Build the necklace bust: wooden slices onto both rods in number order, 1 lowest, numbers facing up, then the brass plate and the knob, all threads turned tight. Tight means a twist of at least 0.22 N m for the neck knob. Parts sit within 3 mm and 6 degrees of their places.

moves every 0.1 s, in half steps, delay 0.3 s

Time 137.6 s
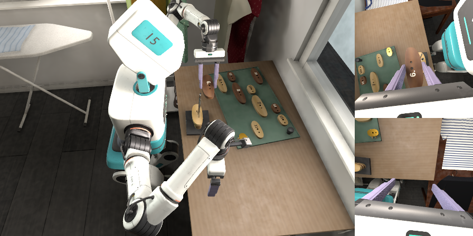C554 R525697331500600500498500400128e474664288 L529702440501592461400500497055e497655533

L479510484
L492514492
L496516498
L499522502
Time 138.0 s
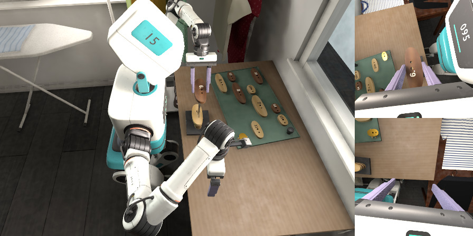C554 R525697331500600500498500400128e474664288 L522703435500592460400500499055e496652531

L500528500
L500538500
L500550500
L502570501
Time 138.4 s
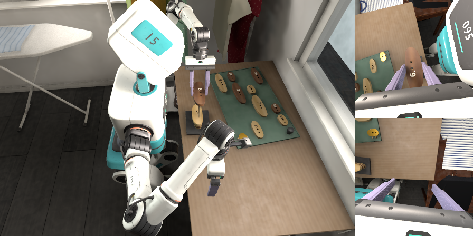C554 R525697331500600500498500400128e474664288 L522708435500592460400500499055e497654532

L502588501e512520503
L500598500
L500596500501500498500
L500580500
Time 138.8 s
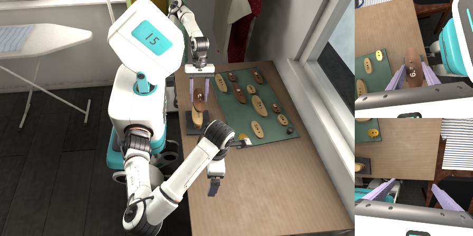C554 R525697331500600500498500400128e474664288 L522723435500592460400500499055e500658533

L500560500
L499540502
L499524502500500500513
L500512500
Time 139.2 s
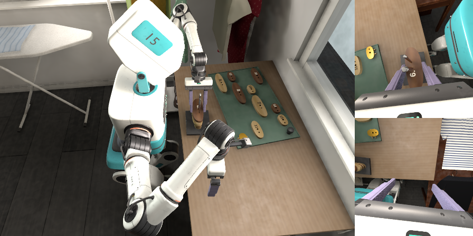C554 R525697331500600500498500400128e474664288 L522742435501592461400500499055e504663533

hold
hold
hold
hold
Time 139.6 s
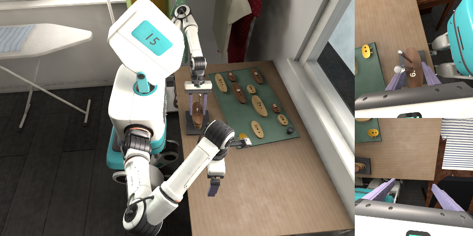C554 R525697331500600500498500400128e474664288 L522744435501592461400500499067e506664533

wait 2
L500486511
L502472525e471498522
L516468542
L537474554
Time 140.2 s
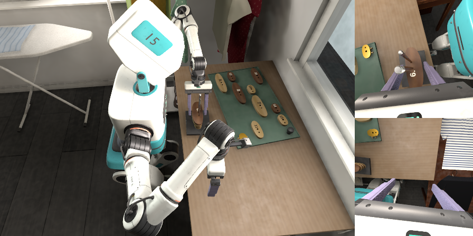C554 R525697331500600500498500400128e474664288 L522742436501592461400500499068e504665534

L566484543
L591494523
L603500511e538498473
L606502512e540496470
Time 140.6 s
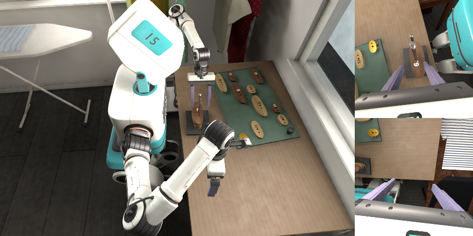C554 R525697331500600500498500400128e474664288 L530737445501592460400500499068e498668540

L605506516501496498500e537500471
L605512516501492498500
L604516518501490498500
L604518522501488498497
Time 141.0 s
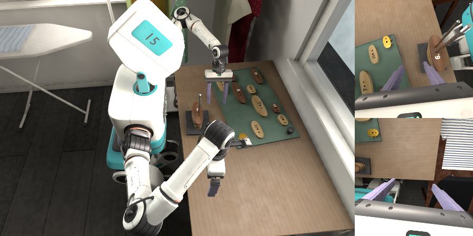C554 R525697331500600500498500400128e474664288 L552737448500592461400500498068e506668534

L603520524501488498500
L601520523501490498500e539514462
L602520521501490498500e542516455
L604522522501490498500e544524450
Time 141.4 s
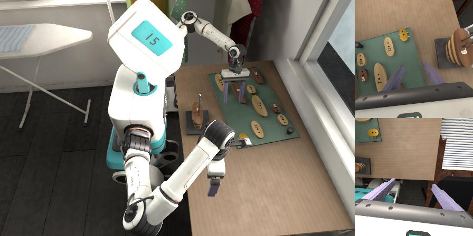C554 R525697331500600500498500400128e474664288 L575741453503592461400499491068e515672527

L601524523501490498500e544530445
L599528522499490497500e546534437
L586540519501492498500
L570550516502494496500
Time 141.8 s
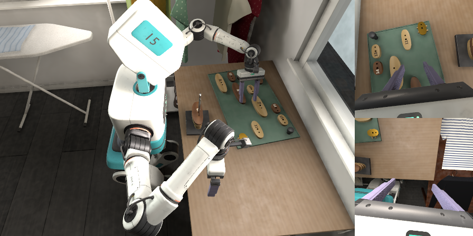C554 R525697331500600500498500400128e474664288 L596746458505592461401499485065e525677516

L545546511502496496500
L527534508
L514518502
hold
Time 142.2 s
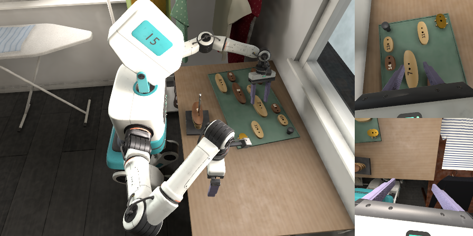C554 R525697331500600500498500400128e474664288 L611755461507592461402499481065e533686503

hold
hold
hold
L502510501
